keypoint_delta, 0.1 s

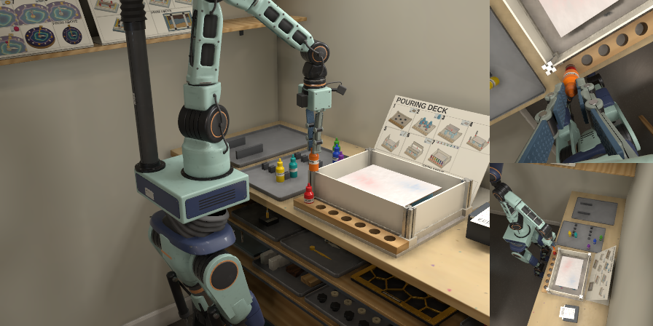R 186 565 1546, 0 100 1, 38 1 -92, 18. Base. Camera 1647, -1 37 93, 100 4 0

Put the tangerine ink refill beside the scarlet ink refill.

R513540471503500490497499505 B500500500
